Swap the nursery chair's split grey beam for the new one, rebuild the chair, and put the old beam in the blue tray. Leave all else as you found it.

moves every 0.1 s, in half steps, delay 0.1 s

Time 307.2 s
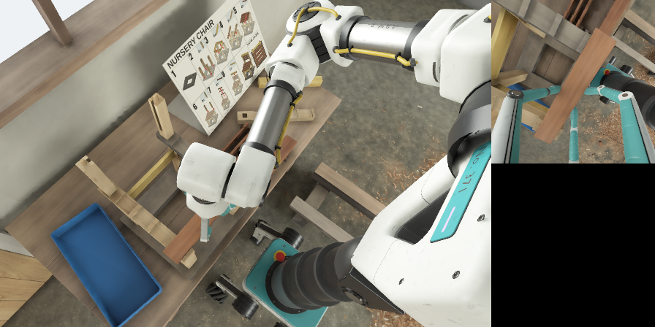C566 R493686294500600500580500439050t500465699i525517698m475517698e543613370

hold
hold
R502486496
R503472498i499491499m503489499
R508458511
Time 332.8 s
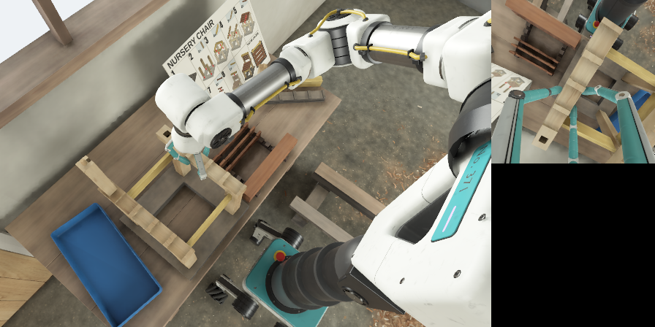C566 R482690331502600502439503421042t500467699i522513698m479513698e561620374

Rt500498500i502500500m497500500
Rt500496500i504501500m496501500
Rt500497500i504502500m496502500
Rt500499500i503501500m498501500
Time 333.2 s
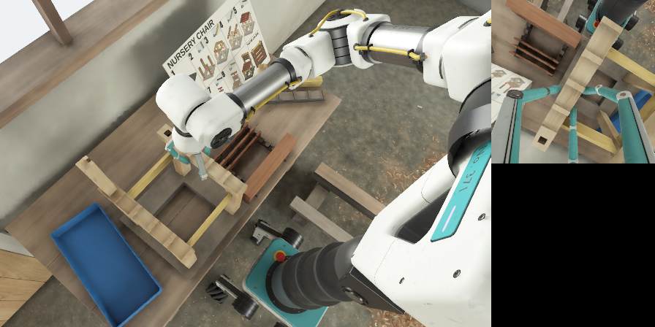C566 R483690331502600502439503421048t500464699i524513698m476514698e561620374

R500494497t500502500i501500500
R500476497t500503500
R502458499t500502500
R510450503500494500500
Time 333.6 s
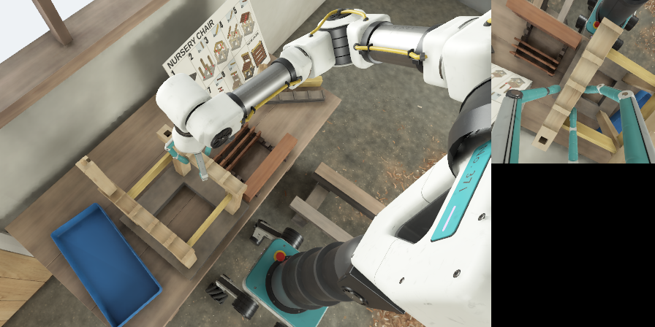C566 R483689331502600502439503421051t500465699i527515698m474515698e561619375

R522452511500488500500t500499500i502501500m498501500
R540460518499476498500t500496500i507505501m493504501
R553468526499464498500i508505501m492504501
R564478528499456498500i505503501m494503501
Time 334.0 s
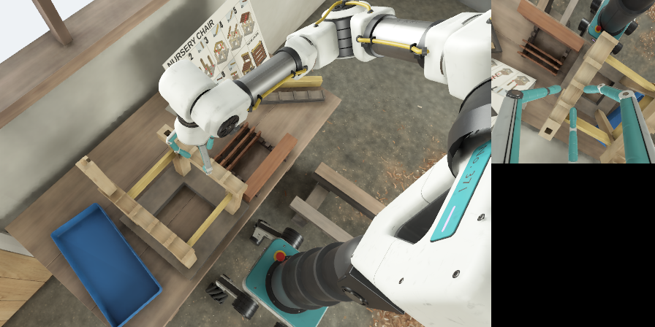C566 R486682333502600502444503417056t500464699i529516698m472516698e563616378

R569486532500452500500t500499501
R573494532500452500500m499501500
R572504530499452498500t500499500
R572516525499452498500
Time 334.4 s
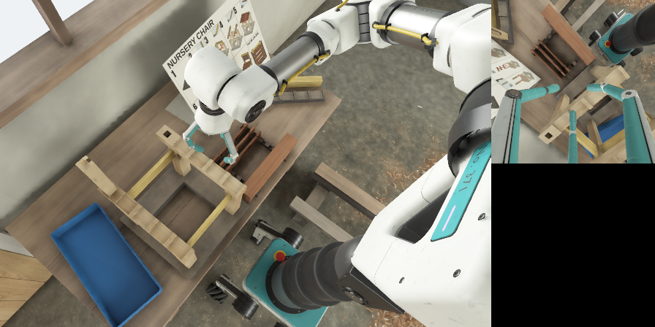C566 R497679339501600502467502406066t500461700i534519699m466519699e573611385

R569526522499450498500
R568536516499450498500
R564544511499450498500
R559552507500452500500
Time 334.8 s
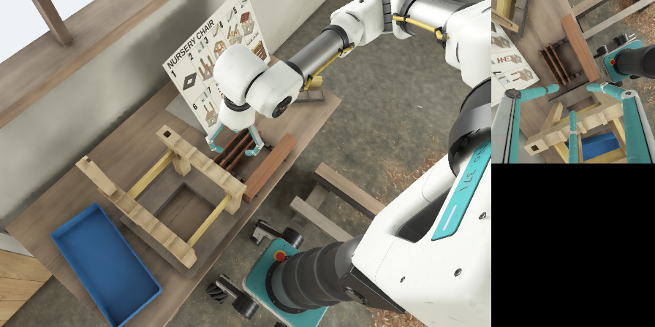C566 R508683343501600502495502400066t500460699i534519699m466520699e585608389

R555556505500452500500
R553558502500452500500
R552560500500452500500
R550560502498452501500i500501500
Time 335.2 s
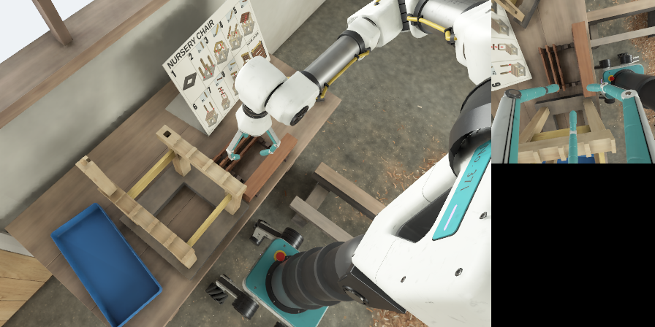C566 R518693344501600502523501403066t500460699i534519699m466520699e594607390

R551560503498452501500
R554560504497452500500
R554560504499452498500
R552560505500452500500
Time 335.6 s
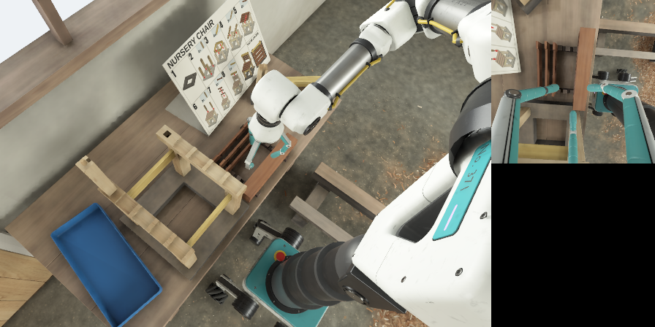C566 R527704345501600501552500414067t500460699i534520699m466520699e602606389

R551558506498452501500
R546558507498454501500
R541556506498460501500e520492501
R527554503500472500500
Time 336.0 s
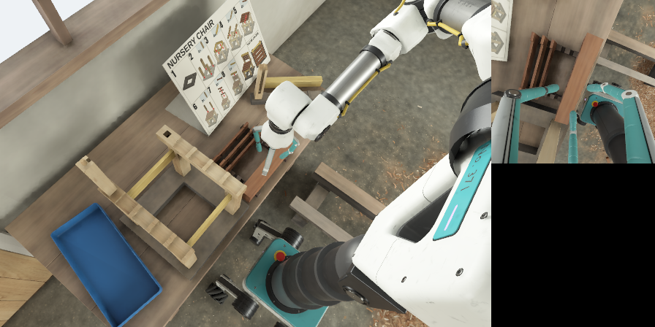C566 R534713346501600500571500429067t500460699i534520699m466520699e606606389

R516546501
R506532498
hold
R500504497
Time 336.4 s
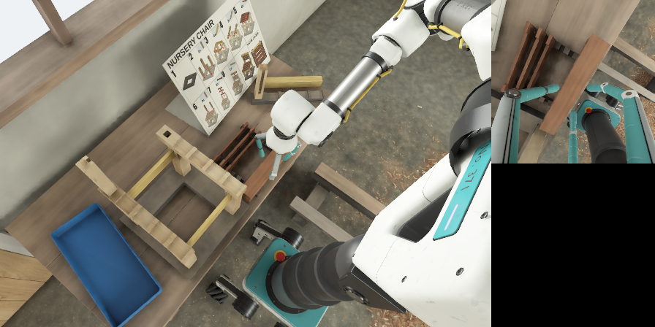C566 R538721347501600500579500438067t500460699i534520699m466520699e606607388

hold
hold
R500506497
R499516498500500503500
R499524498
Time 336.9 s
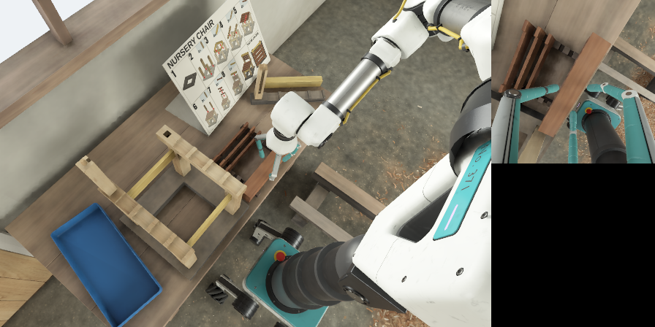C566 R538722347501600500579500438067t500460699i534520699m466520699e606607388

R500524500
R502516499
hold
hold
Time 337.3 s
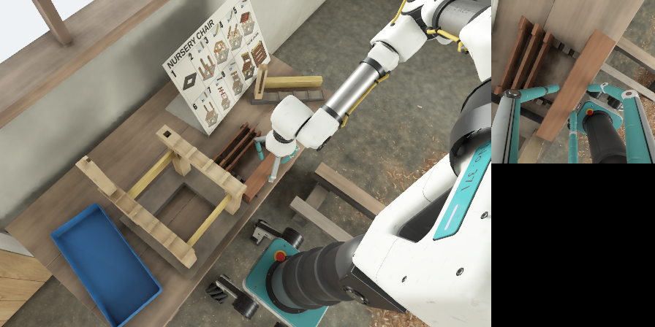C566 R538726347500600500579500439067t500460699i534520699m466520699e606609387

Rt500502500i498498500m502499500
Rt500508500i493496500m507496500
Rt500512500i490494500m510494500
Rt500506500i496497500m505497500
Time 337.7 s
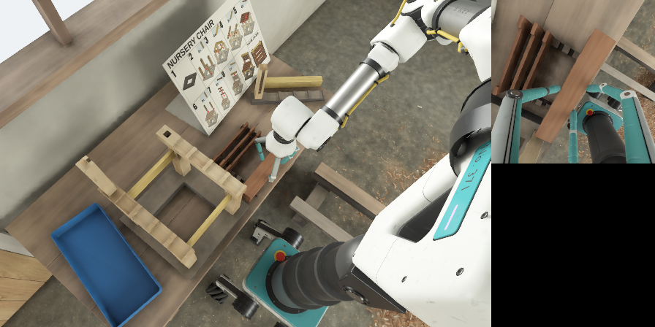C566 R538727347499600500579500439058t500464699i530518699m469518699e606609387

Rt500503499i498497499m502497499
Rt500508498i494493498m506493498
Rt500511497i490491497m510491497
Ri491491497m509491497
Rt500515497i491490497m509490497
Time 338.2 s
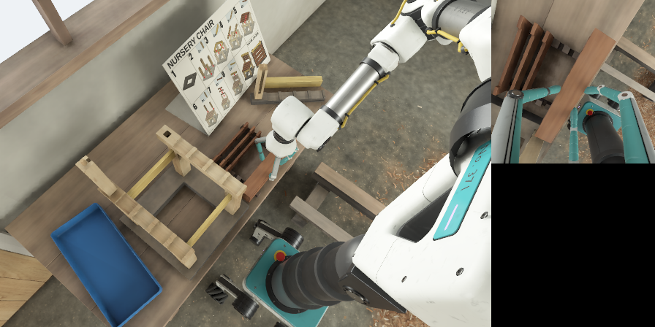C566 R538727347500600500579500439050t500464699i524517698m476517698e606609387

Rt500514498i495490499m505491499
R499498498m504490499
hold
Ri496489498m504489498
hold
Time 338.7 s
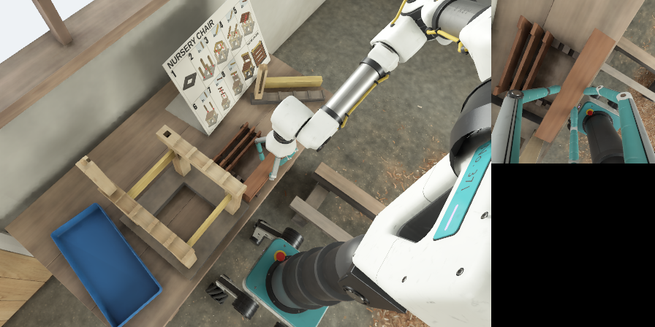C566 R538727347500600500579500439049t500464699i524516699m476516699e606609387

R500496497i497489498m503489498
R499478498
R496452501
R489422508i498489498m502490498
R482398513
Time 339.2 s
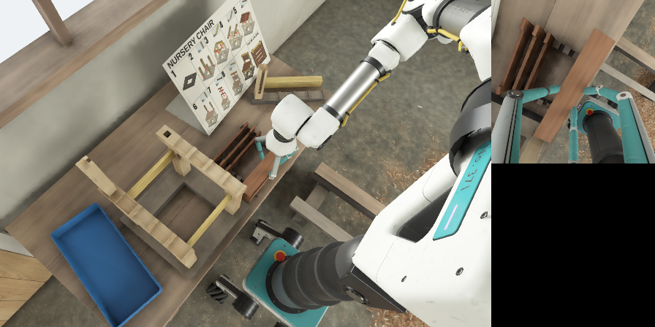C566 R538724347500600500579500438049t500464700i524515699m476515699e607608388

R475382520
R467374523
R462372526
R458372527
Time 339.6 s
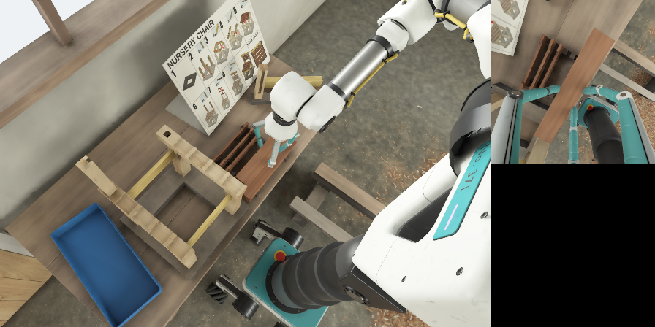C566 R534706351499600500579501438050t500463700i524515699m476515698e608600392

R451376524
R444382517
R436398496
R430418471
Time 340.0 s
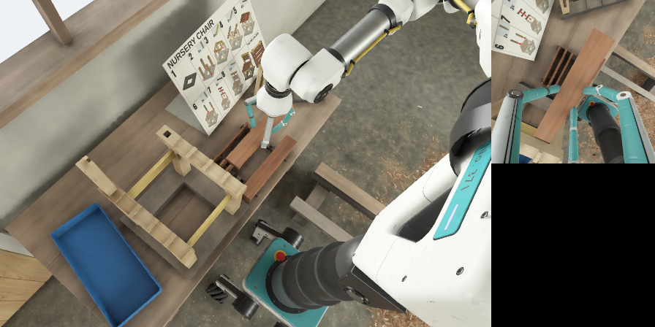C566 R526686355499600500579501438050t500463700i524515699m476515698e605592395

R428442436e407504504
R430460407
R435474387
R441484378
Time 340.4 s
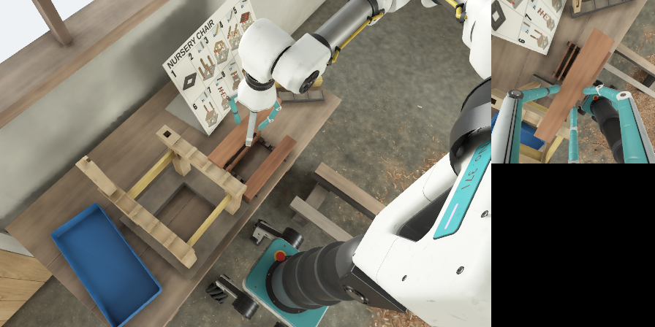C566 R513675345500600500579500438050t500463700i524515699m476515698e586593395

R448492373500498500500
R449496372
R452502370
R452504370
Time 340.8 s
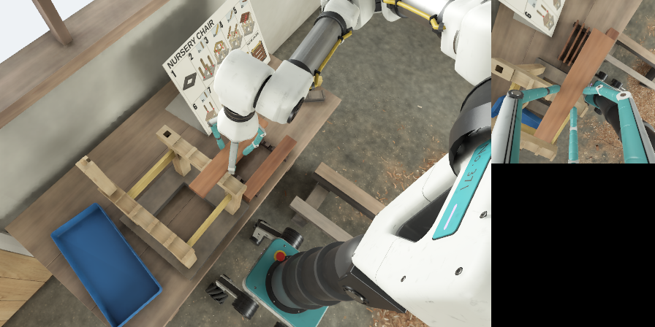C566 R505674327500600500579500439050t500463700i524515699m476515698e570599391

R455508370
R458510373
R464516386
R471520406
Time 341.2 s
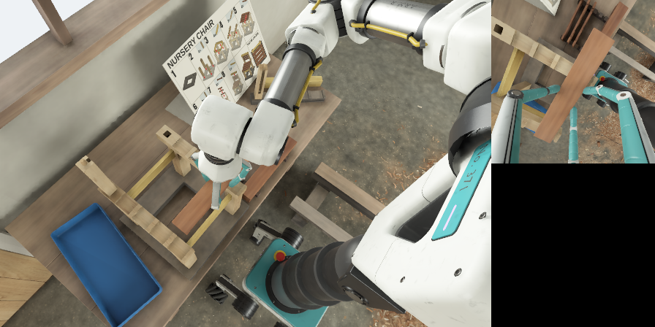C566 R497675306500600500579500439050t500463700i524515699m476515698e551607379

R481526438
R491528467
R500522486
hold
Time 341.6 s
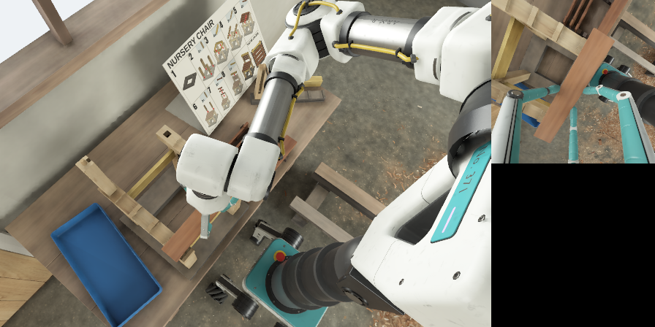C566 R493679294500600500579500439050t500463700i524515699m476515698e543611371

R500502497
Rt500516496m501490499
hold
hold
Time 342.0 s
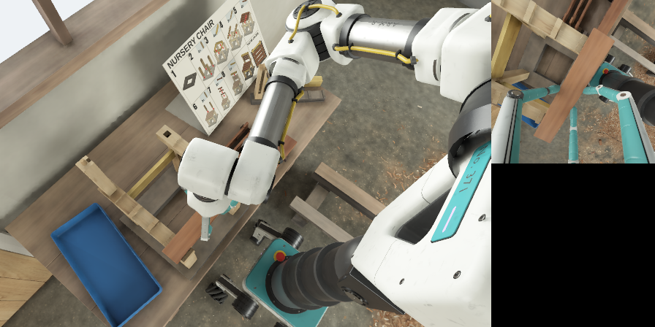C566 R493681294500600500579500439050t500463700i524515699m476515698e543612370

R500500497
R500506497
R500510500502500499500
R500512500
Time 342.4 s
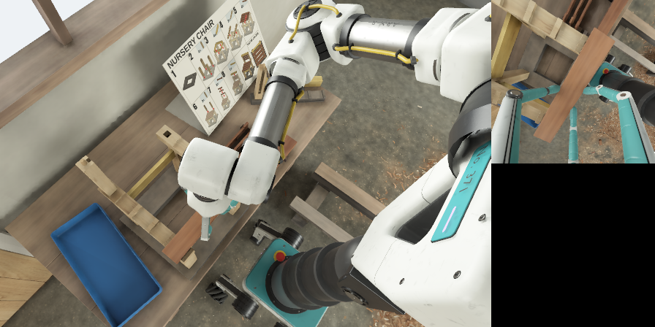C566 R493682294500600500579500439050t500463699i524515699m475515699e543612370

R499510498
R500510497
R500510497
R500512497
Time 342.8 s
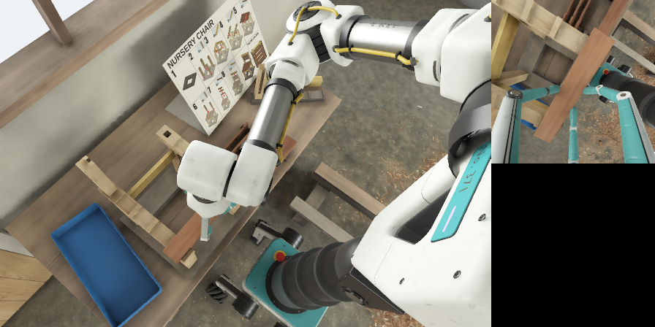C566 R493684294500600500579500439050t500463699i524515699m475515699e544613370

R500512497
hold
hold
hold
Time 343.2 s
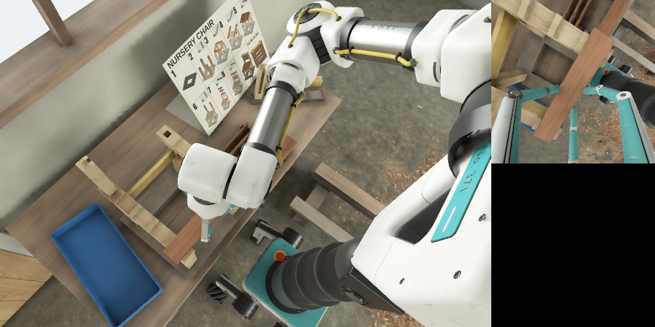C566 R493686294500600500579500439050t500463699i524515699m475515699e544614370

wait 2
R497498500t500509498i499494499m501494499
R496496501t500502500i500499500m500499500
Rt500499500i501500500m499500500
Rt500499500i502500500m498500500
Rt500498500i502500500m497500500
